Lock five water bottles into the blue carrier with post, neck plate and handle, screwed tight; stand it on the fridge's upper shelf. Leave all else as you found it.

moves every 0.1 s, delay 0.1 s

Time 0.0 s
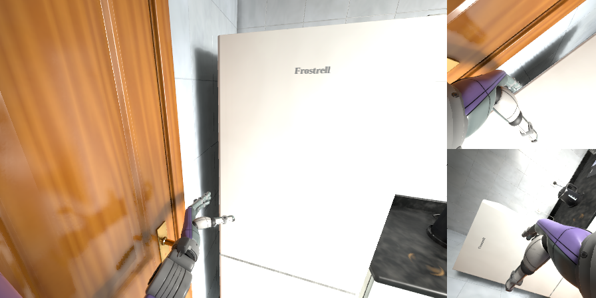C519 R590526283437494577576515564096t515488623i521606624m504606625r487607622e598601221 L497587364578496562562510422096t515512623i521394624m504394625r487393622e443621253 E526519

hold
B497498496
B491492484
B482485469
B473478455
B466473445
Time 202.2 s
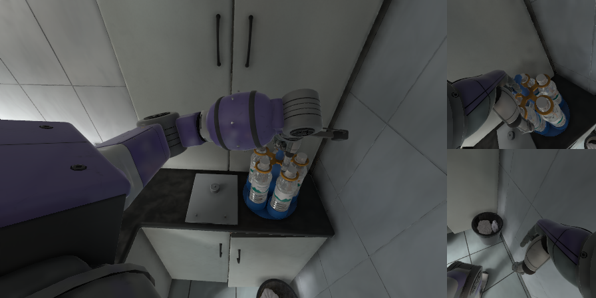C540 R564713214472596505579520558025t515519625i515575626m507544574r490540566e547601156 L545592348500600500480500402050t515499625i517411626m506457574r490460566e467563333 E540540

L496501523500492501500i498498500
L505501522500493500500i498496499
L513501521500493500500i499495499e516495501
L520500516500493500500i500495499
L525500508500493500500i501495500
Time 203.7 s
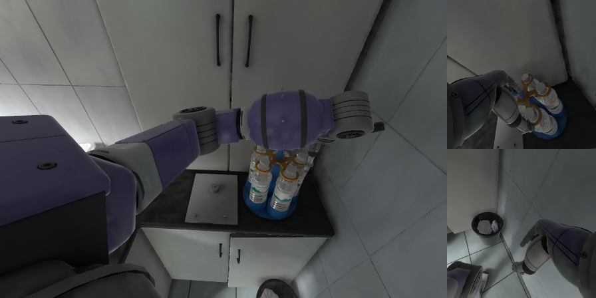C540 R564713214472596505579520558025t515519625i515575626m507544574r490540566e547601155 L555592347500600501521501402051t515499625i517408626m506457574r490460566e485555332 E540540

L481500509500492501500i498501500e487486507
L485500517500492500500e489486506
L492500522499493500500i498497499e495486504
L499501524499493500500i499495499e503486502
L508501523500493500500e512486499
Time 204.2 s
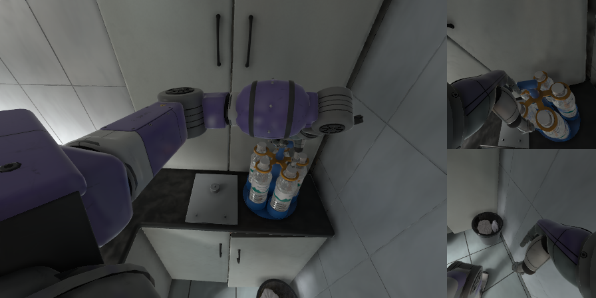C540 R564713214472596505579520558025t515519625i515575626m507544574r490540566e547601156 L547592355500600500534500406049t515499625i514413626m506457574r490460566e481547335 E540540

L516500520500493500500i500495499e521487496
L522499515500493500500i500495499e528491493
L525500507500494500500i501496500
L525499498
L522499490i502501501
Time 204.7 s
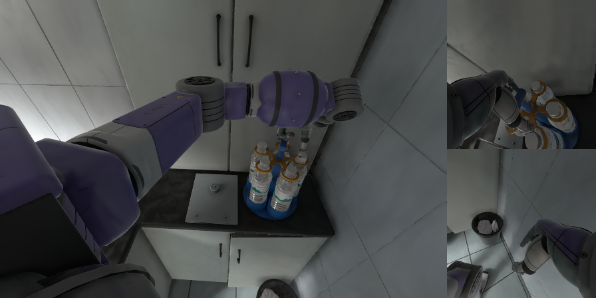C540 R564713214472596505579520558025t515519625i515575626m507544574r490540566e547601155 L557592362499600499546500411053t515499625i513404625m506457574r490460566e495544331 E540540

L515500488501500500500i502503501
L508501489i502505501
L503501493i501506500
hold
Li500506500
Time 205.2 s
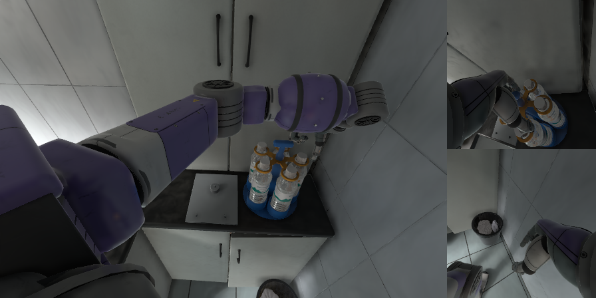C540 R564713214472596505579520558025t515519625i515575626m507544574r490540566e547601155 L563592358499600500546500411053t515499625i516404625m506457574r490460566e499544329 E540540

hold
Li500505501
Li500505501
hold
Li499505501
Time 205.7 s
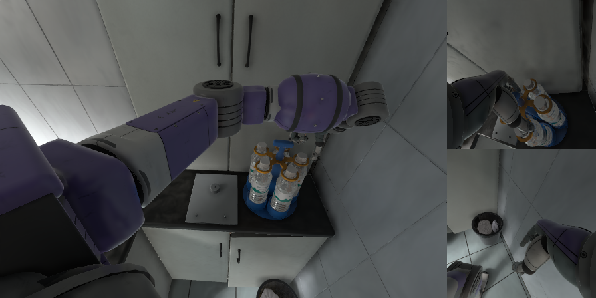C540 R564713214472596505579520558025t515519625i515575626m507544574r490540566e547601155 L563592358499600500546500411052t515499625i516407625m506457574r490460566e499544329 E540540

hold
Li499505501
hold
L500498500t501501500i500503501
L500489503500498500500i500503500e502490500
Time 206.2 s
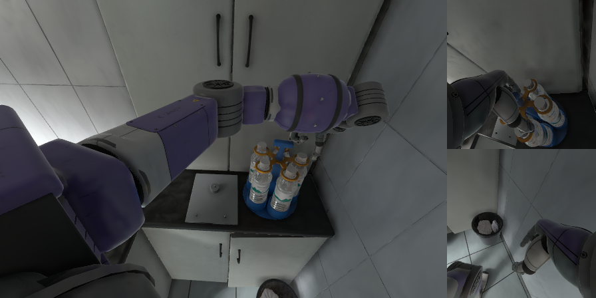C540 R564713214472596505579520558025t515519625i515575626m507544574r490540566e547601155 L563592358499600500546500411051t515499625i515408626m506457574r490460566e499544329 E540540

L499480507500494499500t500501500e504479500
L492484509500484499500i500501500e507476498
L484495509500473500500i500497500e510481495
L481500509500468500500i500496500e511485494
L482500509500468500500e512487494
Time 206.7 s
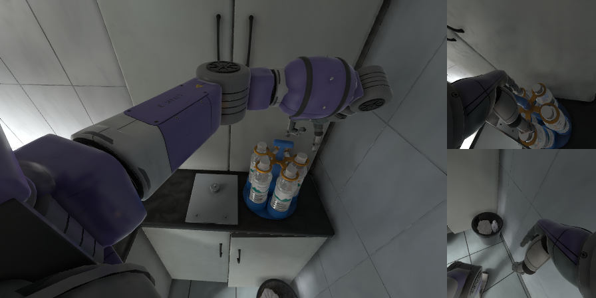C540 R565713214472596505579520558025t515519625i515575626m507544574r490540566e547601156 L558587362500600500570500429052t515500625i515409626m506457574r490460566e503534328 E540540

L481502508500468500500e512490493
L483505507500471500500e511495493
L490511505500482500500e508502495
L496518502e505509498
L499512500
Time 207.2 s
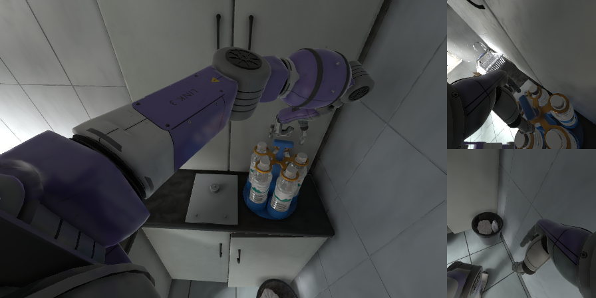C540 R564713214472596505579520558025t515519625i515575626m507544574r490540566e547601156 L550590365501600500595499468053t515500625i515407626m506457574r490460566e507532325 E540540

L500504500500500500500
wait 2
Lt500499500i500501500
Lt500497500i500503500
hold
Lt500497500i500503500
Lt500497500i500503500
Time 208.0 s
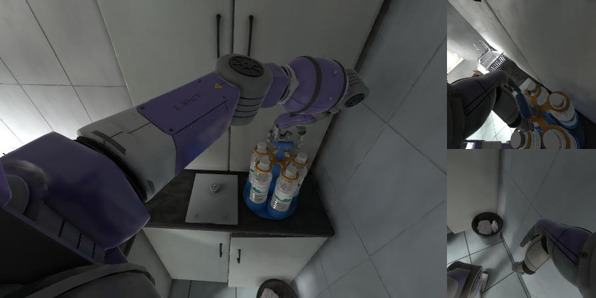C540 R564713214472596505579520558025t515519625i515575626m507544574r490540566e547601156 L550593365500600500595500469046t515495625i515412626m506457574r490460566e508534325 E540540

Lt500497500
Lt500497500i500503500
Lt500497500
Lt500497500i500503500
Lt500497500i500503500
Li500503500
Lt500501500i500499500
Lt501487499i501512499m500500498r500500499
Lt502473496i502526496m500500497r500500497
Lt502464493i503535492m500500497
Lm500500497r500500497
Lt502463492i504537491m500500497r500500497
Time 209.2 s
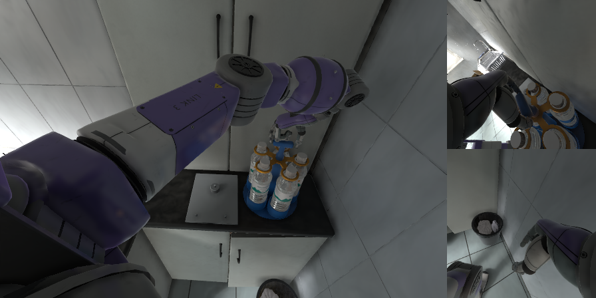C540 R564713214472596505579520558025t515519625i515575626m507544574r490540566e547601156 L550593365500600500595500469038t515490624i515417625m506457572r490460563e508534325 E540540

Lm500500497
L500500500500501500500m500500497r500500497
L500500500500508500500
L500500500500516500500t503463491m500500497r500499497
L500500500500519500500
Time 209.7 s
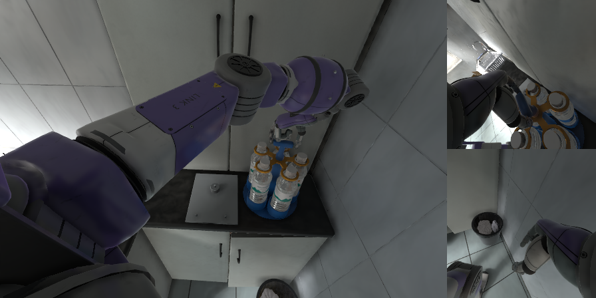C540 R564713214472596505579520558025t515519625i515575626m507544574r490540566e547601156 L550593365500600500593500464038t515489625i515417625m506457567r490460559e507533326 E540540

L500500500500519500500t502463491m500500497r500499498
L500500500500519500500
L500500500500519500500
L500500500500520500500m500499499r500499499e484491507
L500500500500520500500
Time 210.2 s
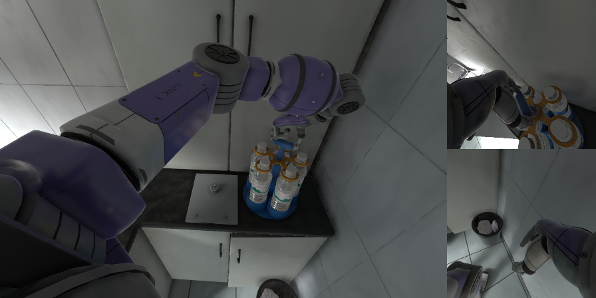C540 R564713214472596505579520558025t515519625i515575626m507544574r490540566e547601156 L550593365500600500573500431038t517489625i514417625m506457564r490458557e496529331 E540540

L500500500500519500500
L500500501500519500500t498464491m500499500r500499500
L500500501500520500500
L501500500500520500500
L501500500500520500500t495463491
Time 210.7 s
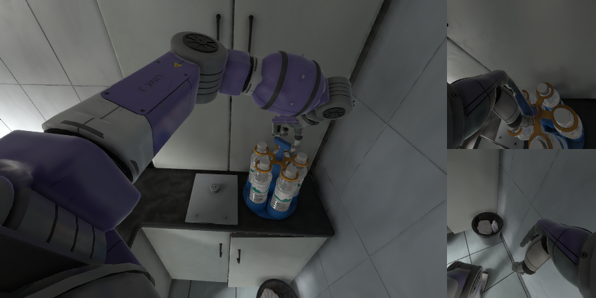C540 R564713214472596505579520558025t515519625i515575626m507544574r490540566e547601156 L550593365500600500547500412038t519489624i513417625m506455563r490457556e489527333 E540540

L500500500500519500500e483494504
L501500500500515499500
L501500500500510499500t492464491
L501500500500508500500
L501500500500509500500t490464491i507538491
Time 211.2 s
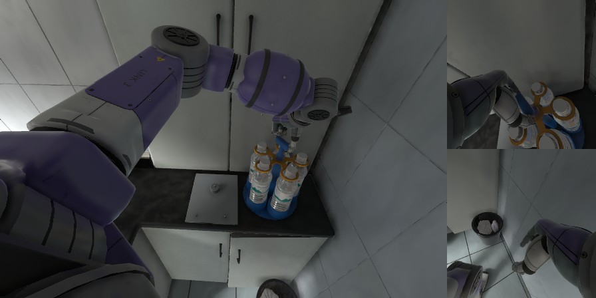C540 R564713214472596505579520558025t515519625i515575626m507544574r490540566e547601155 L550593365500600500521499402038t521489624i513417625m506455563r490457556e482525335 E540540

L501500500500509500500
L500500500500498500500t489464491
Lt488463491
hold
hold
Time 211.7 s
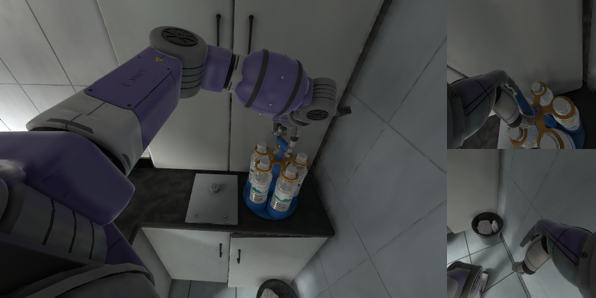C540 R564713214472596505579520558025t515519625i515575626m507544574r490540566e547601155 L550593365500600500521500402039t519489624i515417625m506455563r490457556e482525335 E540540

hold
Rt500505500i500495500 Lt495478497i503524497
Ri500494500 Lt499496500i501504500
Rt500505500i500494500 Lt500501500i500499500
Rt500505500i500494500 Lt499501500i500499500
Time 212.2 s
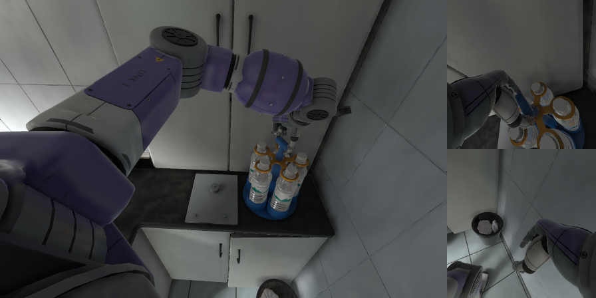C540 R564713214472596505579520558020t515523625i515571626m507544574r490540566e547601155 L550593365500600500521500402040t519490625i515416625m506455563r490457556e482525335 E540540

Rt500504500i500494500 Lt499501500i501498500
Rt500504500i500494500 Lt499502500i501498500
Rt500505500i500493500 Lt498508499i501493500m500501503r500501503
Rt500505500i501494500 Lt497511500i500489500m500500506r500501505
Rt500505500i501493500 Lt497508500i500492500m500500506r500501505
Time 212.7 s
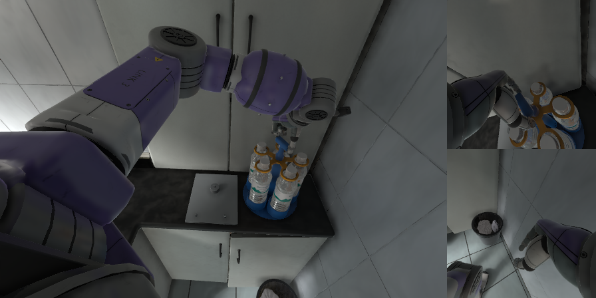C540 R564713214472596505579520558009t515529625i515562626m507544574r490540566e547601155 L550593365500600500519500402046t519494624i515411625m506455564r490457557e481525335 E540540

Rt500505500i501493500 Lt498503500i500499500m500500506r500501505
Rt500505500i501493500 Lt499499500m500501505r500501504
Rt500505500i501494499 Lt499499500m500501504r500502504
Rt500505500
Rt500505500i500499500
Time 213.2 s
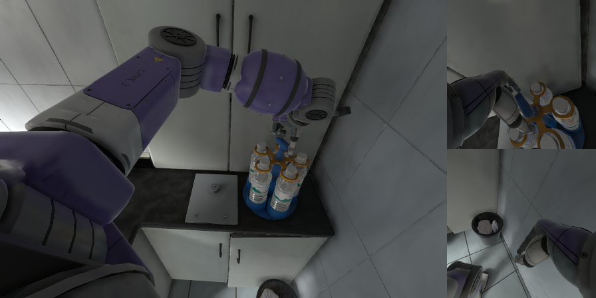C540 R564713214472596505579520558000t515537625i517551626m507544574r490540566e547601155 L550593365500600500519500402055t515501624i515406626m506456573r490459564e481525335 E540540

L500495500m500500501
Rt500505498i500495498m500500499r500500499 L500482500
Rt500505498i501494498m500500497r500500497 L501471500501503499500
L504468500504510498500
Rm500500497r500500497 L506473500507517496500e483486500
